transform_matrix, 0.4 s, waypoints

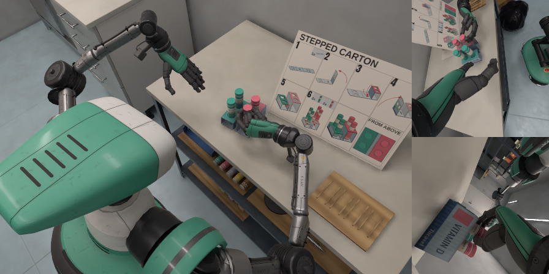R 574 -2 103, 56 83 -5, -83 56 -2, 23, tips 14 28 124, 23 66 125, 6 65 125, -11 43 56, -22 42 51. L 489 259 162, -13 30 -94, -38 86 33, 62, tips 90 -72 73, 27 -144 97, 4 -153 102, -18 -144 98, -39 -125 83. Base. Camera 59 -368 878, 37 44 -82, 65 -75 -10
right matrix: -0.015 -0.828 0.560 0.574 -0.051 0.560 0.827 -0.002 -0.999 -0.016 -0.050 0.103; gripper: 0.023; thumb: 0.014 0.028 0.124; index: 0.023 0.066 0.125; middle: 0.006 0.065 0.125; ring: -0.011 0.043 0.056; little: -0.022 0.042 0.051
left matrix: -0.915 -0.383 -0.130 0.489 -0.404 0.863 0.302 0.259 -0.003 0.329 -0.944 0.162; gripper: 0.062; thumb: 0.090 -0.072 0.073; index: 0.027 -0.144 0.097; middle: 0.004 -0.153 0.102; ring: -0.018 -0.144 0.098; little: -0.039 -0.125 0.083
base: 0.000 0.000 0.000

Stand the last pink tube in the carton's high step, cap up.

right matrix: -0.016 -0.828 0.560 0.574 -0.052 0.560 0.827 -0.002 -0.998 -0.016 -0.052 0.101; gripper: 0.024; thumb: 0.014 0.027 0.124; index: 0.023 0.067 0.125; middle: 0.006 0.067 0.125; little: -0.021 0.041 0.052
left matrix: -0.915 -0.383 -0.130 0.489 -0.404 0.863 0.303 0.259 -0.003 0.329 -0.944 0.162; index: 0.027 -0.144 0.096
